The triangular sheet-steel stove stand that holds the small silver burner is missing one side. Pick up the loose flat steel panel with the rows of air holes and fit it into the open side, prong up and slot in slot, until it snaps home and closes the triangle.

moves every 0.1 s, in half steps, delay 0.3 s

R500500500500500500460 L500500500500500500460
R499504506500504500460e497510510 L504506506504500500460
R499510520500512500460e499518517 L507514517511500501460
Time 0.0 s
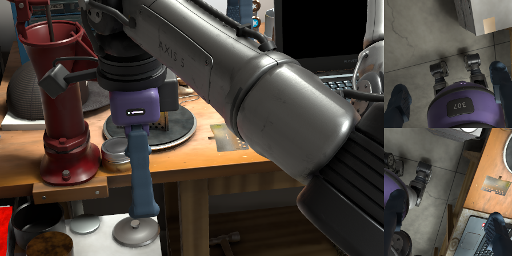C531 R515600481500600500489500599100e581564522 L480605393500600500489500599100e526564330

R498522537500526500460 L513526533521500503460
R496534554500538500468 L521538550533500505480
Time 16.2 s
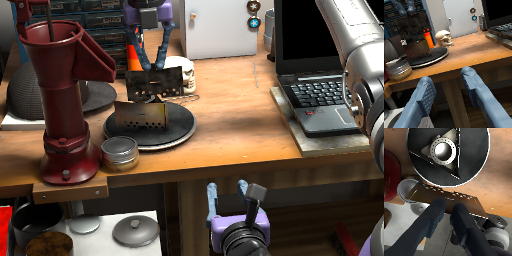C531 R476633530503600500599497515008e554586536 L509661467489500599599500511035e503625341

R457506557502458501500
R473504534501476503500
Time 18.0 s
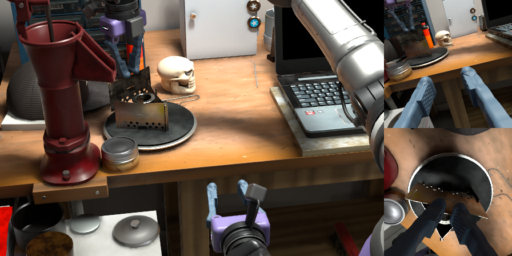C531 R463645548502600502573497568008e541590533 L509661467489500599599500511035e503625341

R500520500
R500524500
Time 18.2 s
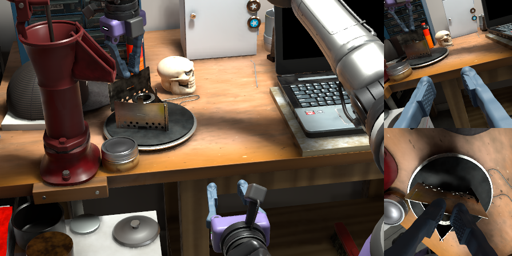C531 R463645548502600502573497568008e541590533 L509661467489500599599500511035e503625341

R502524501
R504522502
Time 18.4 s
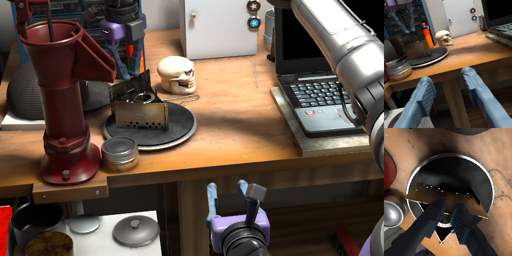C531 R463648548502600502573497568008e541591534 L509661467489500599599500511035e503625341

R502520501
R500516500
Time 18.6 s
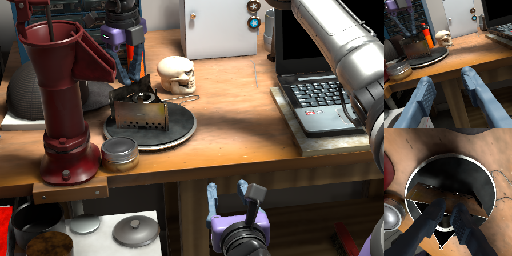C531 R463651549502600502573497568008e541592534 L509661467489500599599500511035e503625341

R500514500
hold
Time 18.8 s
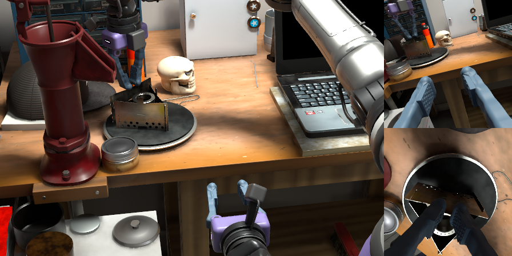C531 R464652549502600502573497568008e542592534 L509661467489500599599500511035e503625341

R500504500
hold
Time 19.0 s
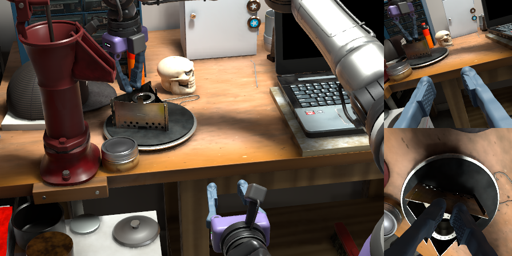C531 R464654549502600502573497568008e542593535 L509661467489500599599500511035e503625341

hold
hold
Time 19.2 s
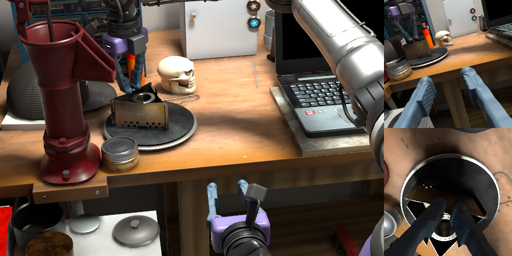C531 R464654549502600502573497568008e542593535 L509661467489500599599500511035e503625341

R500502500
R502502501500496500500
R503502499500492500500
R504502497501488498500
R504502495501486498500
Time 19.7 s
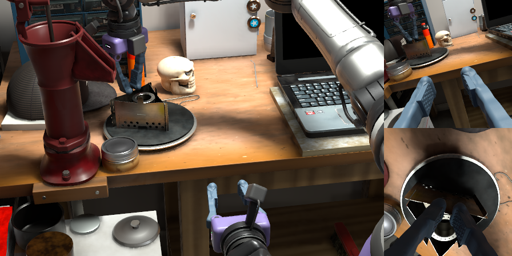C531 R464654549502600502573497569008e542593535 L509661467489500599599500511035e503625341

R506502496500488500500
R505502498500488500500
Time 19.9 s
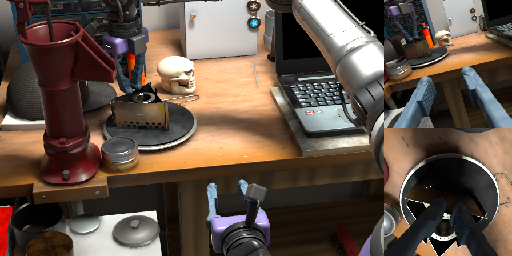C531 R464654548501600502571497570008e542593535 L509661467489500599599500511035e503625341

R505502498500486500500
R504502497500488500500
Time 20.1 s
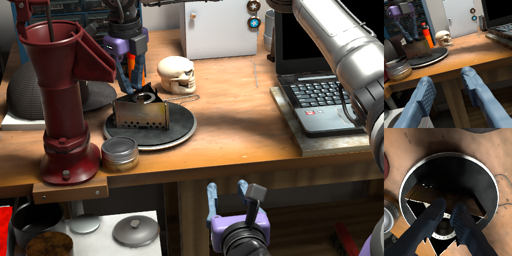C531 R464654548502600503567497574008e542593535 L509661467489500599599500511035e503625341

R503502499500492500500
hold
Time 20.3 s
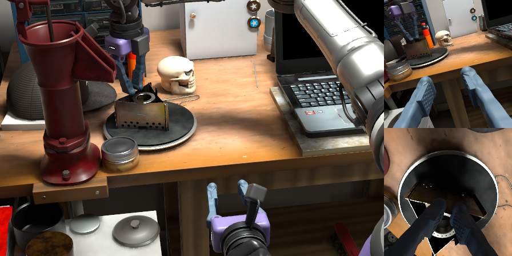C531 R465654548501600503564497577008e543594536 L509661467489500599599500511035e503625341

hold
R500502500500500500510
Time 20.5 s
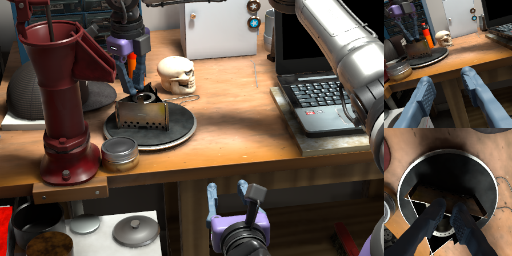C531 R465654547501600503559497581008e544594536 L509661467489500599599500511035e503625341

R500502500500500500507
hold
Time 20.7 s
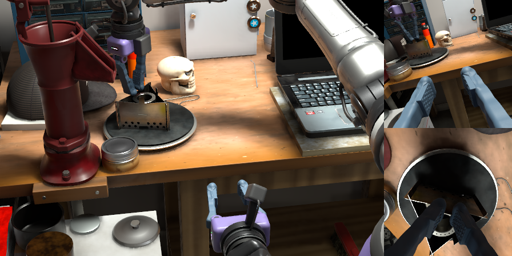C531 R465654547501600503558497581008e544594536 L509661467489500599599500511035e503625341

hold
R500498500
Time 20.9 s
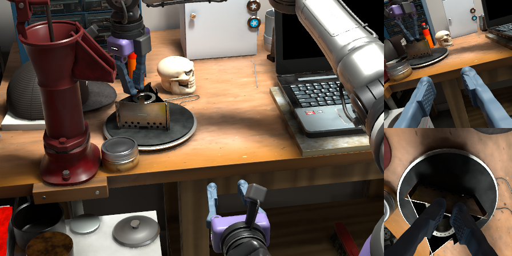C531 R465654547501600503558497581008e544594536 L509661467489500599599500511035e503625341

R500488500
R499478502497502501500
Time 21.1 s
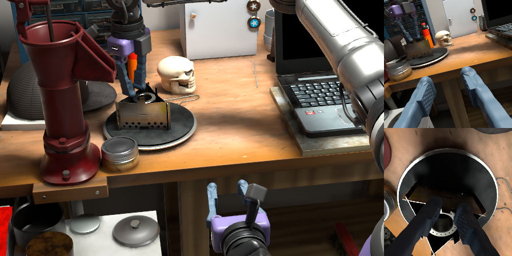C531 R465655547501600503558497581015e544594536 L509661467489500599599500511035e503625341

R497482510490506506500
R497494516483508512540
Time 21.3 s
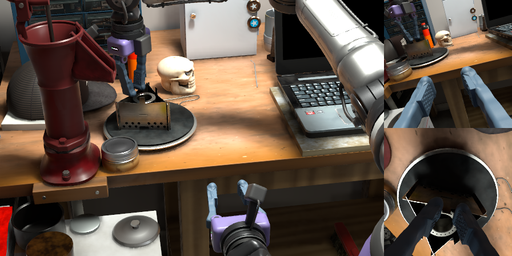C531 R465654547501600503558497581015e544594536 L509661467489500599599500511035e503625341

R498500513486506511540
R500500504494502504538
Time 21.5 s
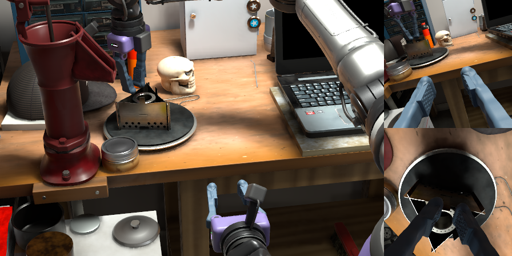C531 R465652547501600502559498581015e544594536 L509661467489500599599500511035e503625341

hold
R499500497
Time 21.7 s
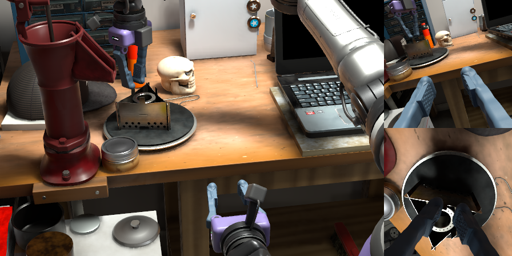C531 R465651550495600494562507578027e547597538 L509661467489500599599500511035e503625341

hold
R500500500
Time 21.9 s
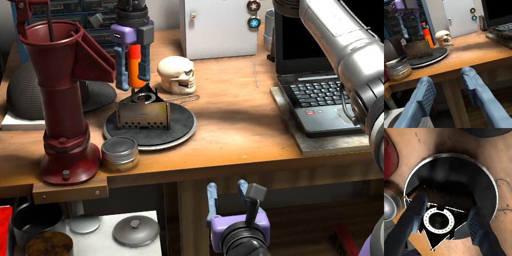C531 R465651550494600493562509578055e547597538 L509661467489500599599500511035e503625341

hold
hold
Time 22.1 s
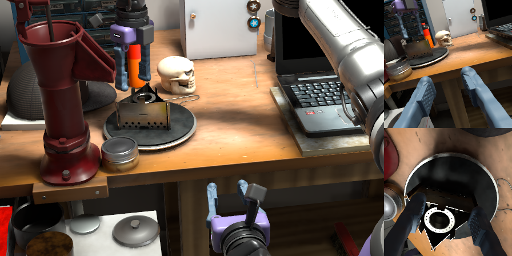C531 R465651549495600493562509578056e547597538 L509661467489500599599500511035e503625341

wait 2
R498510499500494500500
R497518496500490500500
R497526496500492500500
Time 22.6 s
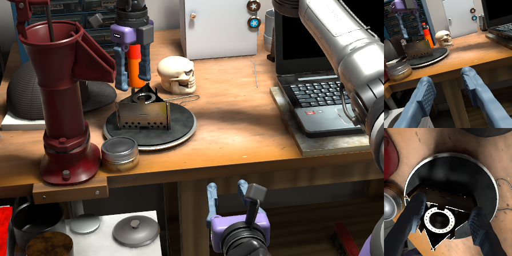C531 R465651549495600493562509578056e547597538 L509661467489500599599500511035e503625341

R500530500
R502542501
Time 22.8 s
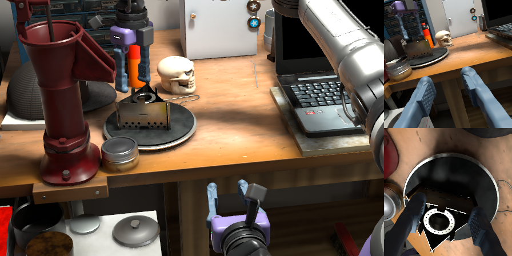C531 R465653549495600493559509580056e546597538 L509661467489500599599500511035e503625341

R502552501
R503558499
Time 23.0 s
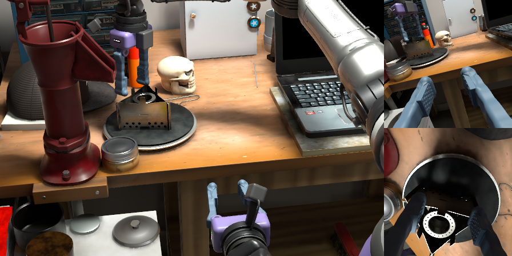C531 R464654549495600494557508582056e546597538 L509661466489500599599500511035e503625341

R504564500
R504564502
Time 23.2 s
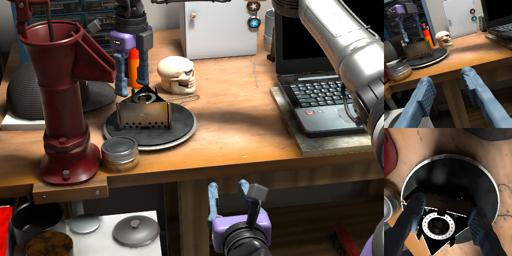C531 R464654549495600496557506582057e545597538 L509661466489500599599500511035e503625341

R495510506498500499500
hold
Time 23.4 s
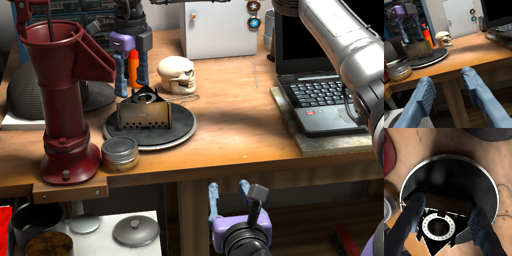C531 R464654549495600498557505582057e545596537 L509661466489500599599500511035e503625341

R496508503
L503498499
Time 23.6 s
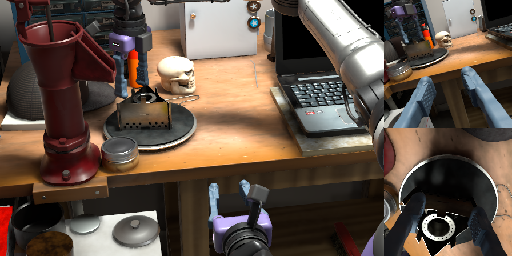C531 R464654549497600499557503582056e544596537 L509661466489500599599500511035e503625341

hold
hold
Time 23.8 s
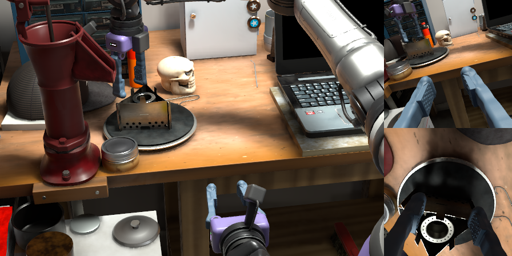C531 R464654549497600499557503582056e544595537 L509661467489500599599500511035e503625341

R502506501
R501504503
